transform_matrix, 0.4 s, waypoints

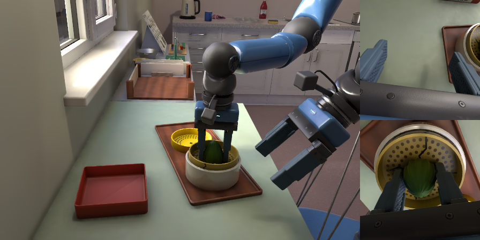R 531 116 776, 0 0 -100, 98 -21 0, 47. L 466 300 862, 67 -4 -74, -7 -100 0, 94. Camera 675 752 1150, -9 -91 -41, -100 9 2
right matrix: 0.205 0.979 0.000 0.531 0.979 -0.205 -0.001 0.116 -0.001 0.001 -1.000 0.776; gripper: 0.047
left matrix: 0.743 -0.070 0.666 0.466 -0.054 -0.998 -0.045 0.300 0.667 -0.003 -0.745 0.862; gripper: 0.094

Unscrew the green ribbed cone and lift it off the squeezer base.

right matrix: -0.601 0.800 0.001 0.530 0.800 0.601 -0.001 0.116 -0.001 0.001 -1.000 0.772; gripper: 0.037
left matrix: 0.743 -0.070 0.665 0.467 -0.054 -0.998 -0.045 0.300 0.667 -0.003 -0.745 0.861
